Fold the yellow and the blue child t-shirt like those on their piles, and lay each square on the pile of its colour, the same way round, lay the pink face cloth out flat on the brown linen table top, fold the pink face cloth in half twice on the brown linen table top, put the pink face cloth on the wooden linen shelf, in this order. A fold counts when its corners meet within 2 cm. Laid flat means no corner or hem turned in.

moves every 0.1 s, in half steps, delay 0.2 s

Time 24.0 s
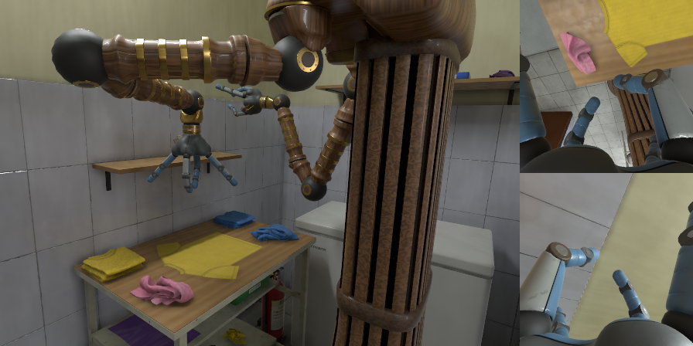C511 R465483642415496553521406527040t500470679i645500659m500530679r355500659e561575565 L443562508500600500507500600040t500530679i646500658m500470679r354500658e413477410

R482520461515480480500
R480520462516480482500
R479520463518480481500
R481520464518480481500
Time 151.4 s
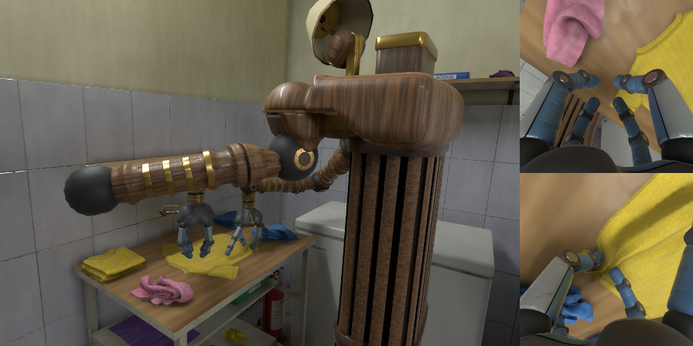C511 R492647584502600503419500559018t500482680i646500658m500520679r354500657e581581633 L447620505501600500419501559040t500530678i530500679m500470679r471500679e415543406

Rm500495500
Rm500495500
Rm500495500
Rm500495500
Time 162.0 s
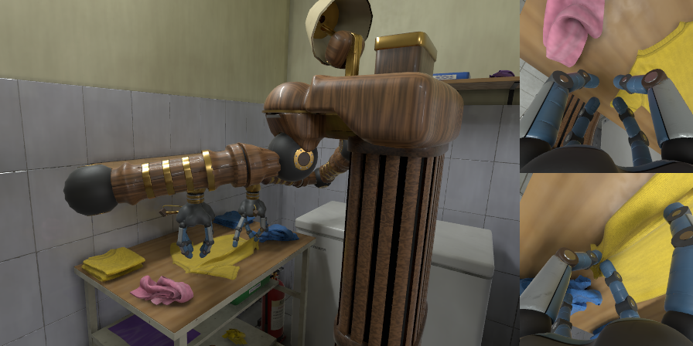C511 R495636582500600500420500560000t500477681i616500676m501497676r384500677e584576636 L447620505501600500419501559040t500530678i530500679m500470679r471500679e415542406

R500478503
R500478503
R498482501
hold
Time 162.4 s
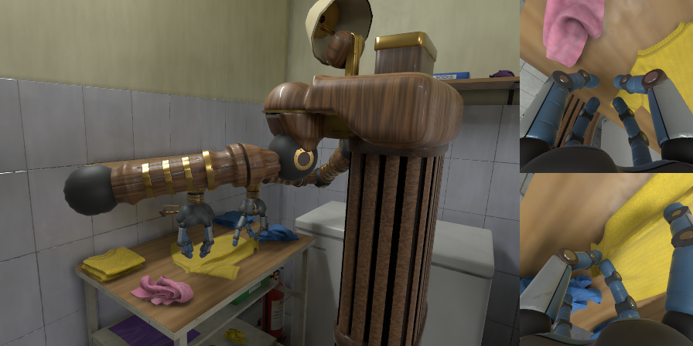C511 R495635582500600500420500560000t500478680i616500676m502496675r384500677e584575636 L447620505501600500419501559040t500530678i530500679m500470679r471500679e415542406

hold
hold
R500486500
R500484500
R501482502
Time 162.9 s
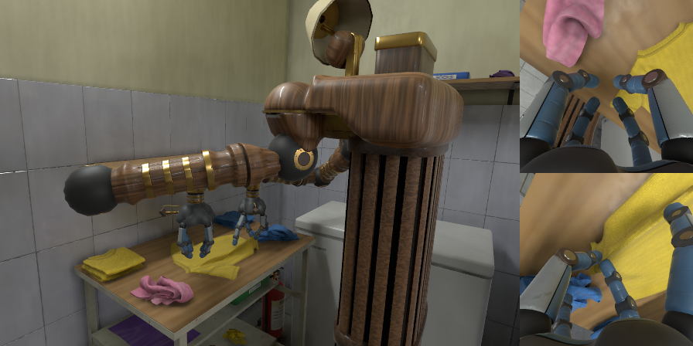C511 R495634582500600500420500560000t500478681i616500676m502496675r384500677e583575636 L447620505501600500419501559040t500530678i530500679m500470679r471500679e415543406

R501482502
R498484501
R498484501
hold
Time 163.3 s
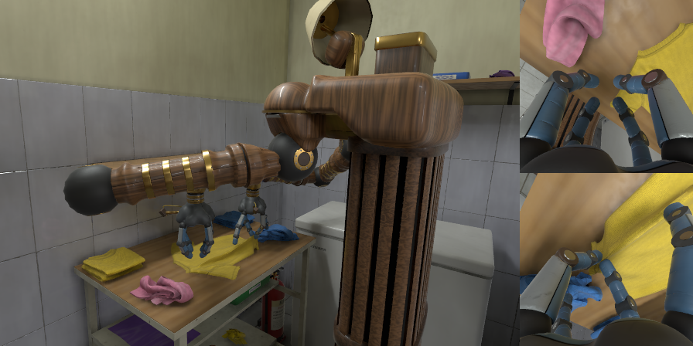C511 R495633582500600500420500560000t500477681i616500676m502495675r384500677e583575636 L447620505501600500419501559040t500530678i530500679m500470679r471500679e415543406

hold
R500482500
R500480500
R498478501e492476512
R500478503m498473478e491466515
R500486500e495480509
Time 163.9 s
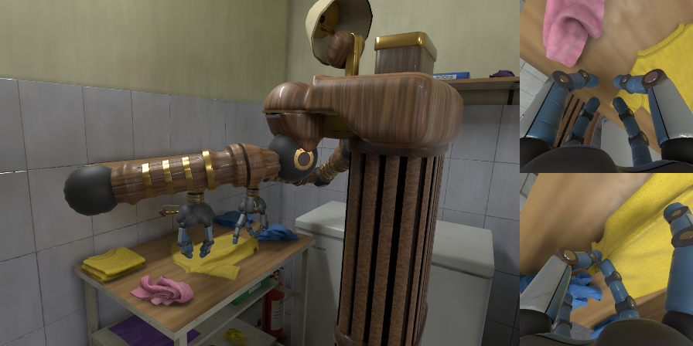C511 R495632582500600500420500560000t500478681i616500676m502495675r384500677e583573637 L447620505501600500419501559040t500530678i530500679m500470679r471500679e415543406

R500488500e495492504
hold
hold
R500486500
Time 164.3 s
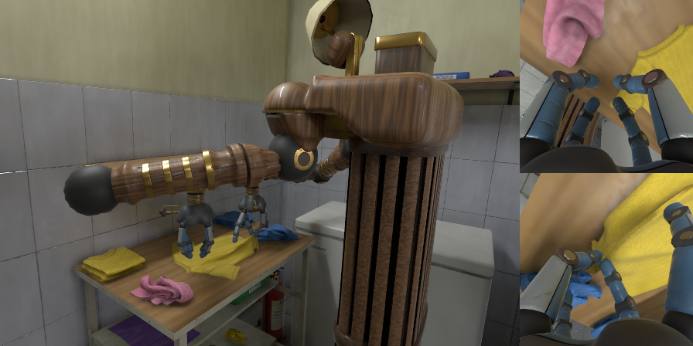C511 R495632582500600500420500560000t500477681i616500676m502495675r384500677e582571638 L447620505501600500419501559040t500530678i530500679m500470679r471500679e415543406

R500484500
R500482500
R501480502
hold
hold
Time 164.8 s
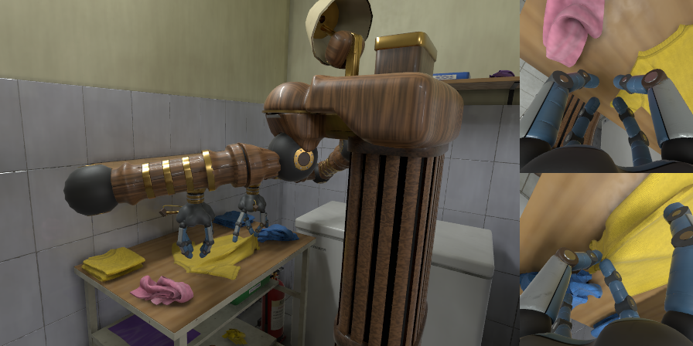C511 R495631582500600500420500560000t500477681i616500676m502495675r384500677e582570638 L447620505501600500419501559040t500530678i530500679m500470679r471500679e415543406

hold
R498486501
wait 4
R500490500t500527484i499500501m498475481r501500500
R500496500t500523487m498481486
R500500500500498500500t500520489m498485490
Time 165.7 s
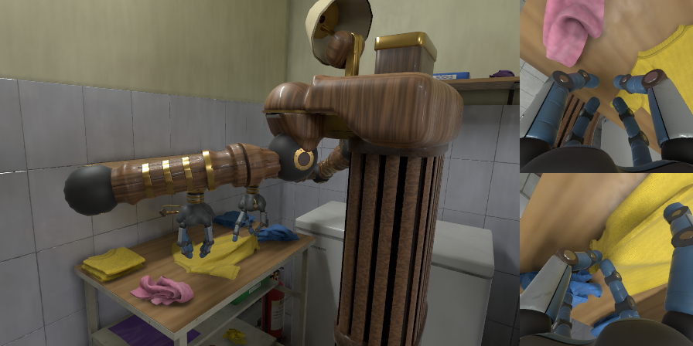C511 R495630582500600500420500560000t500477681i616500677m502495676r384500677e582571638 L447620505501600500419501559040t500530678i530500679m500470679r471500679e415542406

R500504500t500518490m498488492
R500508500t500516491m498490494
R500510500t500515492m498492495
R502510499t500514493m498493496
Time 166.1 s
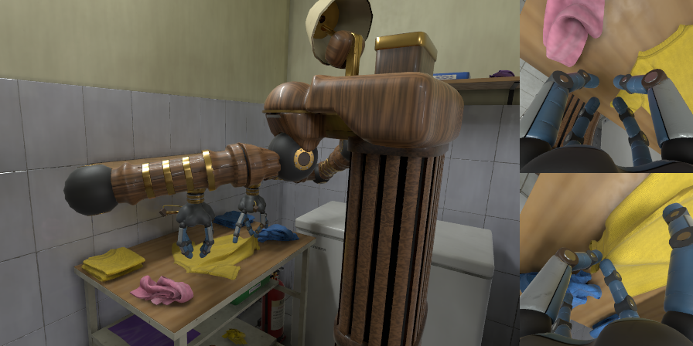C511 R495633582500600500419500559000t500477681i615500677m502496676r385500677e582572638 L447620505501600500419501559040t500530678i530500679m500470679r471500679e415543406

R500508497t500513493m498494496
R502504499501500502500m498494497
Rt500512494m498494497
Rm498494497
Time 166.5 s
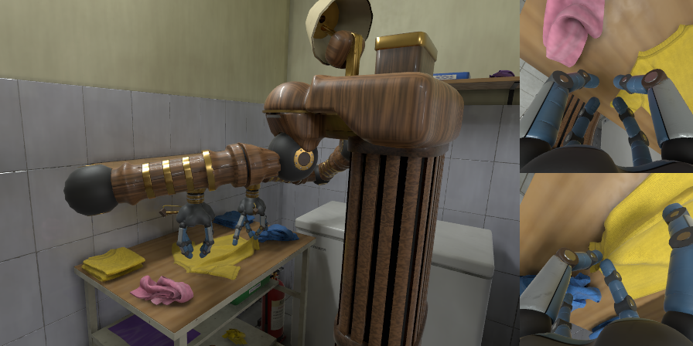C511 R494635582500600500419500559000t500478681i615500677m502497677r385500677e583573637 L447620505501600500419501559040t500530678i530500679m500470679r471500679e415543406

hold
hold
R519506485t500513493i502500499m498490494r497500499
R536516471t500521488i505500497m498478485r494500498e518512496
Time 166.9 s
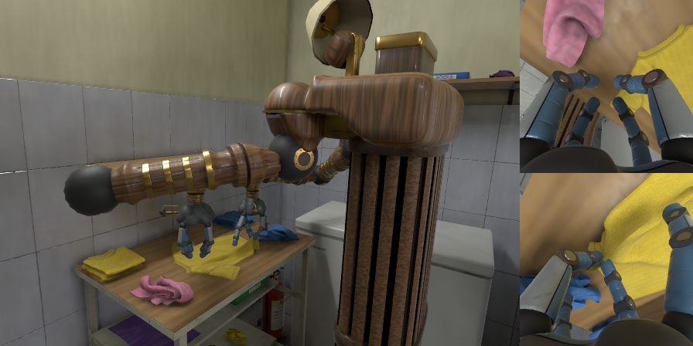C511 R494635582500600500419500559000t500479680i615500677m502498678r385500677e583573637 L447620505501600500419501559040t500530678i530500679m500470679r471500679e415543406

R544520468t500528483i504500498m498468475r496500499e522514495
R540520471t500528482i501500499r499500500e522514495
R525512480i498500501m498468475r503500501
hold
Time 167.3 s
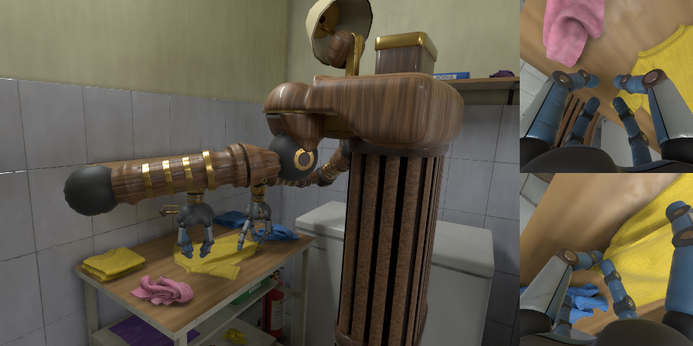C511 R503639576499600500419499559000t500479680i619500675m502497678r380500675e588576636 L447620505501600500419501559040t500530678i530500679m500470679r471500679e415543406

Ri498500501r503500501
hold
hold
R506500498
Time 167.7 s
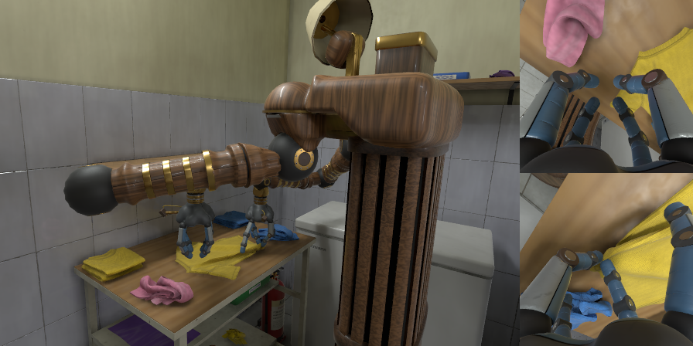C511 R503640575500600500419499559000t500479680i617500676m502497678r384500677e588576636 L447621505501600500419501559040t500530678i530500679m500470679r471500679e415543406

R509500495
R511498494
R508498494
R505498496
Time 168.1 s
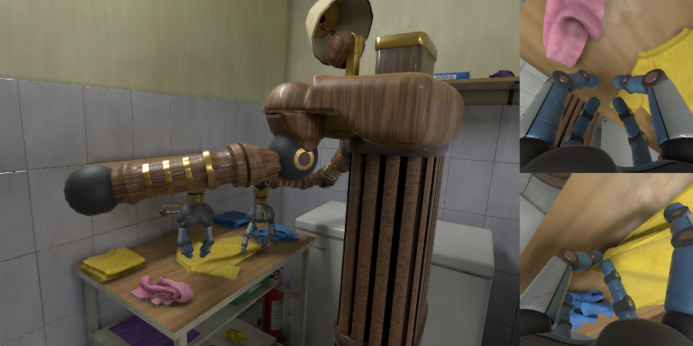C511 R505640575500600500419500559000t500479680i616500677m502497678r384500677e589576636 L447620505501600500419501559040t500530678i530500679m500470679r471500679e415543406

hold
hold
R505498496
R508498494
R511500494
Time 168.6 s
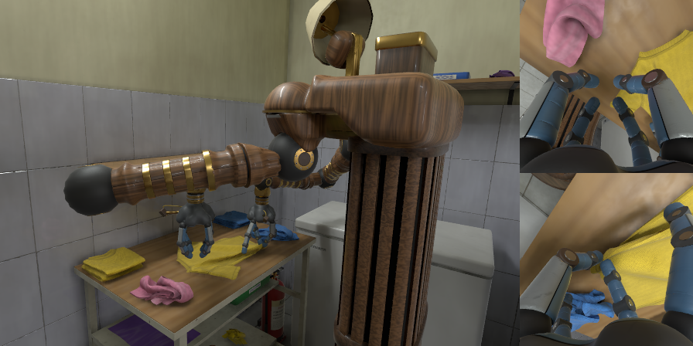C511 R505640574500600500419500559000t500479680i616500677m502497678r384500677e589577636 L447620505501600500419501559040t500530678i530500679m500470679r471500679e415543406

R509500495
hold
R503498498
hold
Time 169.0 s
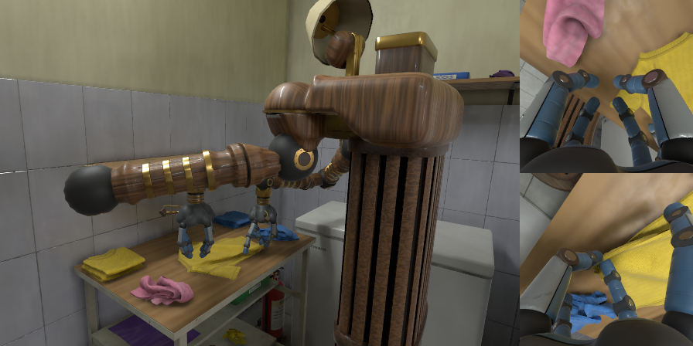C511 R507640573500600500419499559000t500479680i616500677m502497678r384500677e590577636 L447620505501600500419501559040t500530678i530500679m500470679r471500679e415543406

hold
R505500496
R508500494
R508498494
R509498495
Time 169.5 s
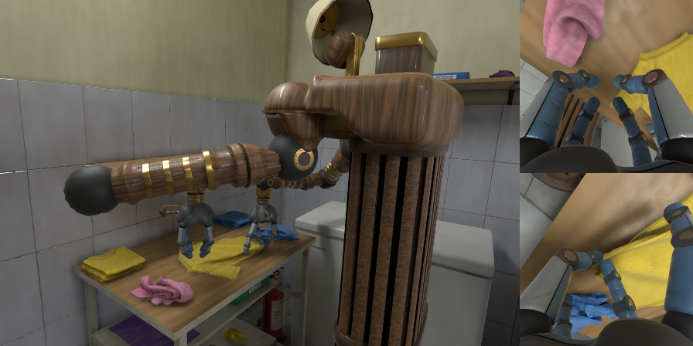C511 R507640573500600500419500559000t500479680i616500677m502497678r384500677e590577635 L447620505501600500419501559040t500530678i530500679m500470679r471500679e415543406

R508498497
hold
hold
R505498496
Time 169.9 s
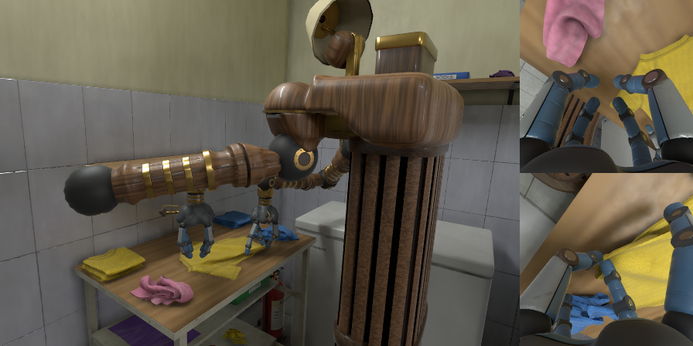C511 R508640572499600500419499559000t500479680i616500677m502497678r384500677e591577635 L447620505501600500419501559040t500530678i530500679m500470679r471500679e415543406

R508498494
R509498493
R509498493
hold
hold
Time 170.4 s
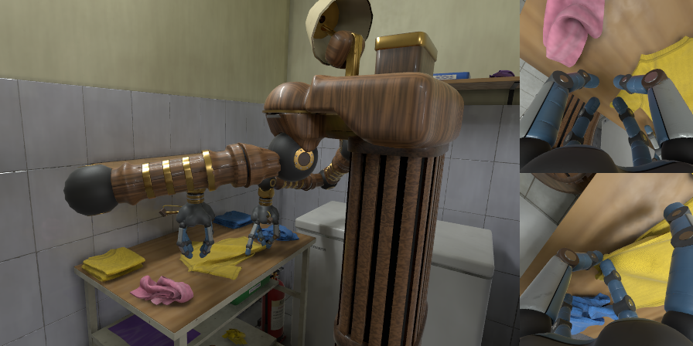C511 R509640571499600500419499559000t500479680i616500677m502497678r384500677e591578635 L447620505501600500419501559040t500530678i530500679m500470679r471500679e415543406

R504498499
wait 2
R506496495
R509496493
R511498491
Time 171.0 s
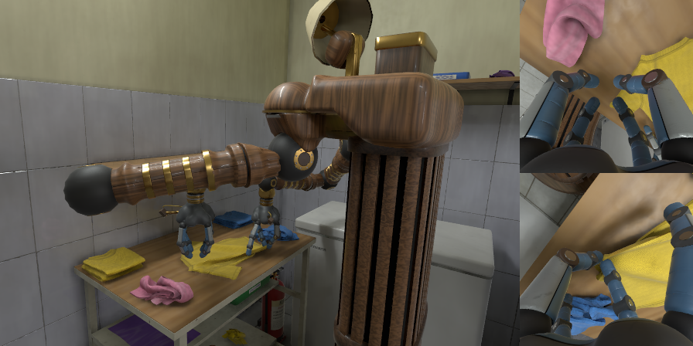C511 R510640571499600500419499559000t500479680i616500677m502497678r384500677e591578635 L447620505501600500419501559040t500530678i530500679m500470679r471500679e415543406

R512498493
hold
hold
R505496496
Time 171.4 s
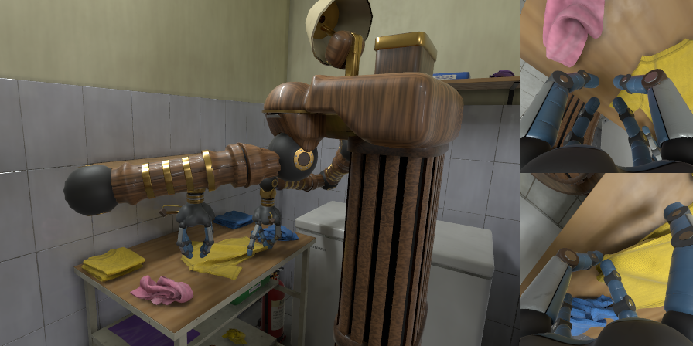C511 R511640570499600501419499559000t500479680i616500677m502498678r384500677e592578635 L447620505501600500419501559040t500530678i530500679m500470679r471500679e415543406

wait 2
R508496494
R511496491
R514496492
R514496492m498467474
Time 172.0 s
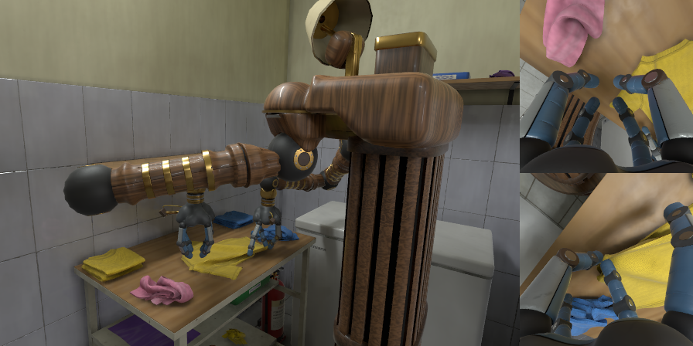C511 R511640570499600501420499559000t500479680i616500677m502498678r384500677e592578635 L447620505501600500419501559040t500530678i530500679m500470679r471500679e415543406

R511496491
R509496493
hold
hold
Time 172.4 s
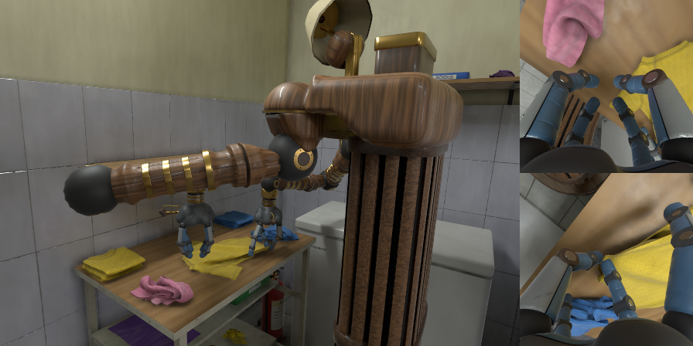C511 R512640569499600501420498559000t500479680i616500677m502498678r384500677e593579635 L447620505501600500419501559040t500530678i530500679m500470679r471500679e415542406

R511494491
R514494489
R516496488
R516496488
R514494489
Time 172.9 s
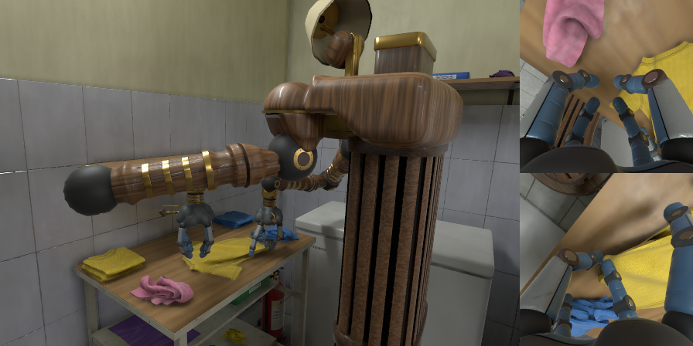C511 R513640568499600501420498559000t500480680i616500677m503500679r384500677e593579635 L447620505501600500419501559040t500530678i530500679m500470679r471500679e415542406

Rt500525484
hold
hold
hold
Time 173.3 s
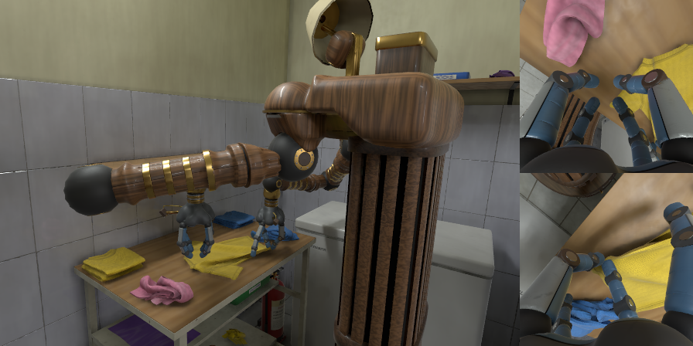C511 R514640567499600501419499559000t500482679i616500677m502500679r384500677e594579634 L447620505501600500420501559040t500530678i530500679m500470679r471500679e415543406

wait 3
R508498497
R511498494
R513496490
R513496490
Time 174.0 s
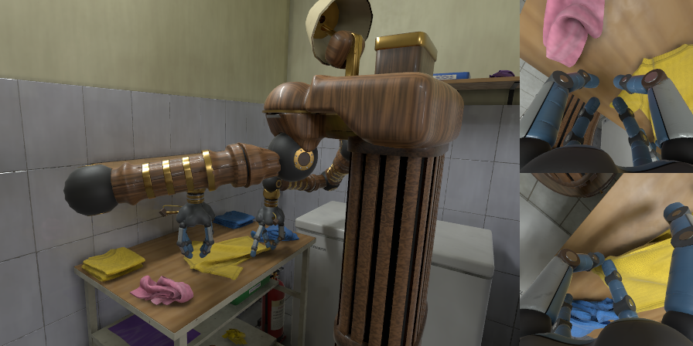C511 R515640567499600501419499559000t500482679i616500677m502500679r384500677e594579634 L447620505501600500419501559040t500530678i530500679m500470679r471500679e415543406

R511498494499498498500
Rm498464472
hold
hold
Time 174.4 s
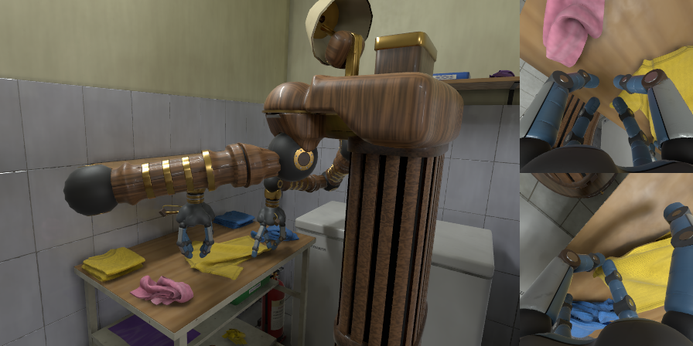C511 R516640567499600500419499559000t500483678i616500677m503500679r384500677e594579634 L447620505501600500419501559040t500530678i530500679m500470679r471500679e415543406

R508496494
R511496491
R513498490
R513498490
R512496493
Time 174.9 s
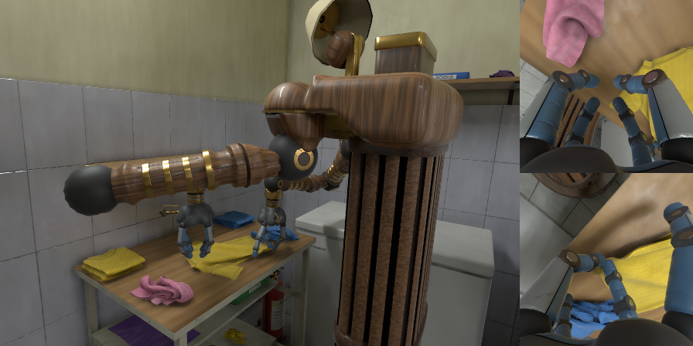C511 R517640566499600500419499559000t500484678i616500677m503500679r384500677e595580634 L447620505501600500419501559040t500530678i530500679m500470679r471500679e415543406

hold
Rt500513491
hold
Rt500492506i530500481m495500500r470500481
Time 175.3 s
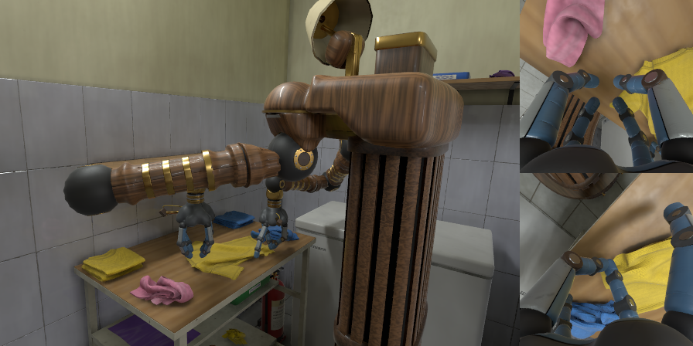C511 R518640565499600500419499559000t500492673i616500677m504501680r384500677e595580634 L447620505500600500420501559040t500530678i530500679m500470679r471500679e415542406

Rt500495505m495501500
Rt500496505m495503499
Rt500501502m497502498
R503496500t500504500 L502498503t500505500i505500500m500495500r495500500
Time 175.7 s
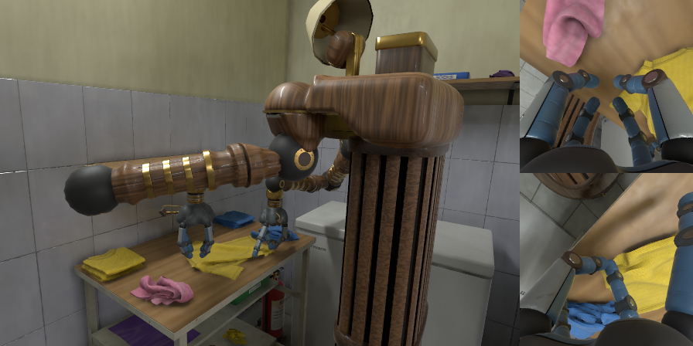C511 R518640565500600500419500559000t500487678i642500661m502504681r358500661e595580634 L447620505501600500420501559040t500530678i530500679m500470679r471500679e415543407

R502492503t500505500 L502498516t500511500i511500500m500490500r489500500
R502492503t500505500 L502500519t500515500i516500500m500485500r484500500
Rt500504498i501500499m500492495 Lt500517500i518500500m500482500r482500500
R502498499t500506496i494500505m500488493r506500505 Lt500518500i519500500m500481500r481500500
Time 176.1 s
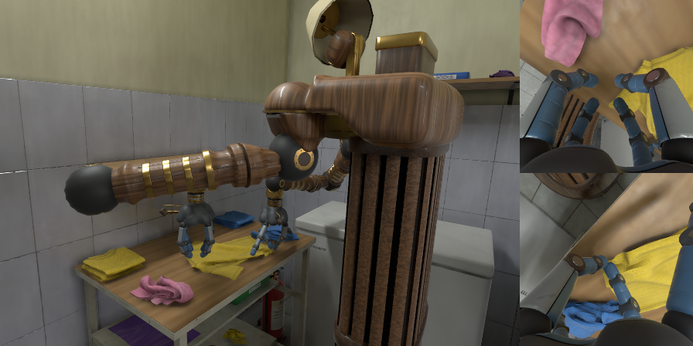C511 R518639565500600500419500559000t500491679i645500659m500508680r354500658e595579634 L447620507501600500420501559053t500537678i536500679m500464678r464500679e414543410

Rt500502498i493500506m500493496r508500507 Lt500518500i519500500m500481500r481500500
Lt500514500i516500500m500485500r484500500
Rr505500504 Li510500500m500490500r490500500
Rr502500501
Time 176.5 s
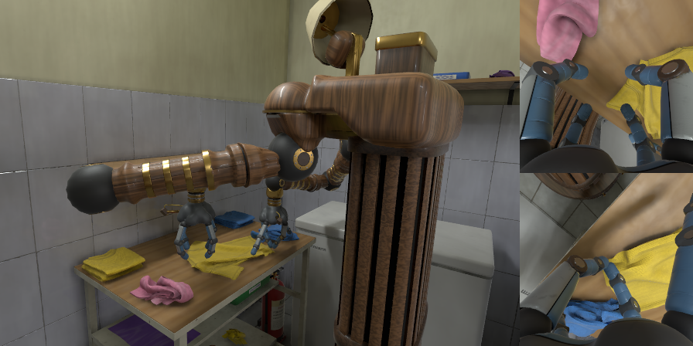C511 R518639566500600500419500559000t500491678i638500664m500507679r360500663e595579634 L447621508501600500419501559097t500559679i558500679m500442679r442500679e414543410

Rt500502499
R503496500t500497500i501500499m500500499r498500499 L502500506
R502492503t500477504i504500497m500523504r495500496e496480511 L502500519
R504486505t500450503i505500496m500552503r493500494e494466518 L502498529
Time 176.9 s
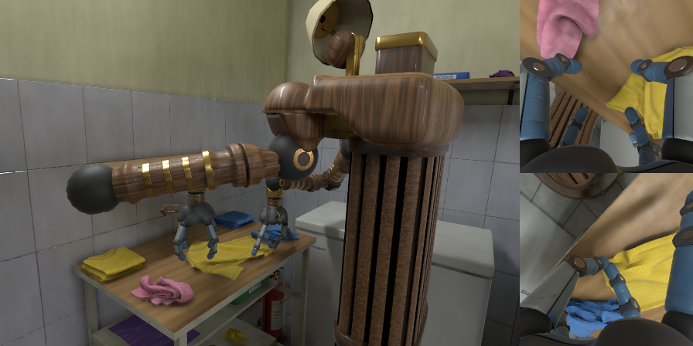C511 R518639566500600500419500559000t500491679i637500665m500507679r363500665e595579634 L447621508501600500419501559109t500564679i565500679m500436679r435500679e414543410

R505482506t500442501m500558502r493500494e494462518 L502500534
R506482508t500462497i505500496m500539497e498468514 L503500539
R506480508t500483496i505500495m500524496e503478510 L505502542
R506478511m500510497r499500499 L506502546
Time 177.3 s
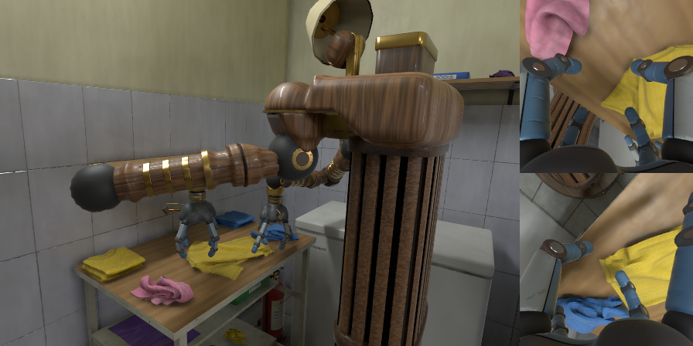C511 R519636567500600500419500559096t500439682i641500662m500554683r356500659e595572638 L447621515501600499420501559109t500564679i565500679m500435679r435500679e412544418

R506478511t500499499i504500496 L506504549
R507480512 L506506549
R508478514i505500496 L505506552
R508478514 L507508553
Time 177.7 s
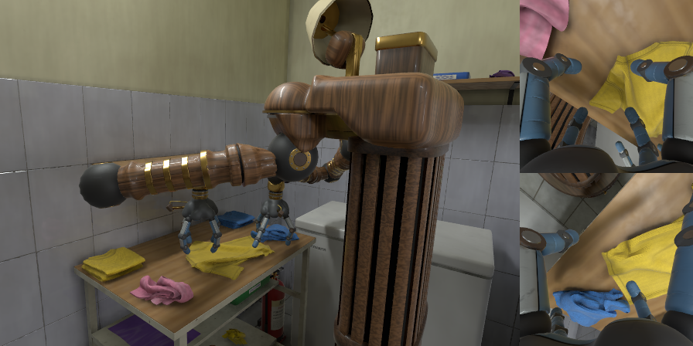C511 R520631569500600500419500559119t500430679i641500662m500569679r354500658e597568639 L448622525501600499419501559109t500564679i565500679m500435679r435500679e411545430

R510480513i505500496 L507510553
R510480515i502500498 L507510553
R511480517 L508510555
R511482520 L509512554
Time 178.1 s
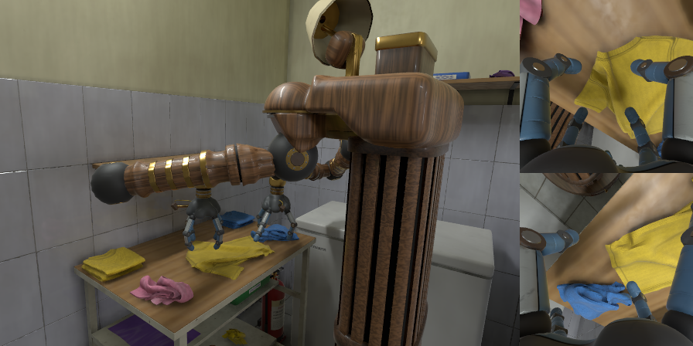C511 R522627573500600500419500559119t500430679i646500657m500569679r354500658e601565640 L449624538501600499419501559109t500564679i565500679m500435679r435500679e411546443

R512482521i502500498 L509512554
R512482518 L511512555
R512484518 L512514557
R513484520 L512516560
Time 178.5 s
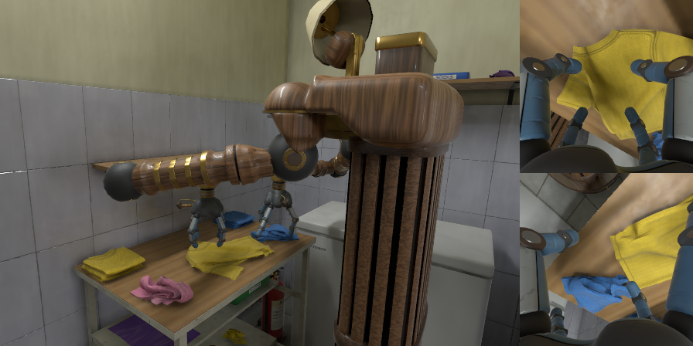C511 R524623578500600500419500559119t500430679i644500659m500569679r354500658e606562641 L451627550501600499419501559109t500564679i565500679m500435679r435500679e413548456

R513484520 L513516561
R511486520 L513518556
R511486517e520482502 L511522550e520520548
R511486517 L508524539
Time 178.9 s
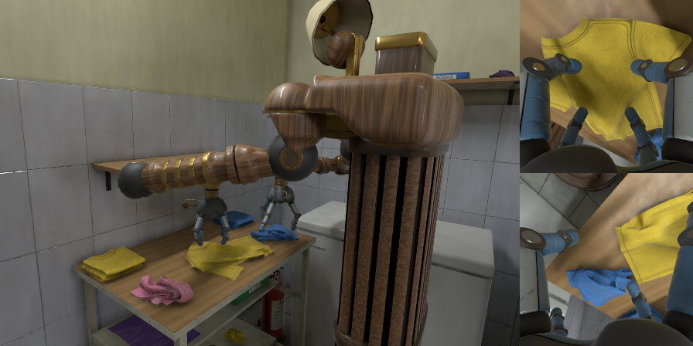C511 R527619583500600500419500559119t500430679i644500659m500569679r354500658e613559641 L453631564501600499420501559109t500564679i565500679m500435679r435500679e416550469

R508486517 L507524525
R508488514 L504526512
R507490512 L502528503
R507492512 L502530499
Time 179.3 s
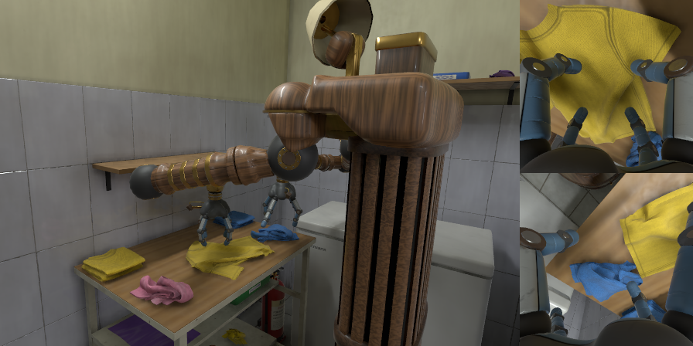C511 R529617587500600500419500559119t500430679i644500659m500569679r354500658e617555641 L455637572501600499419501559109t500564679i565500679m500435679r435500679e419554476

R504492512 L500530497
R505494509 L500526497501500502500
hold
hold
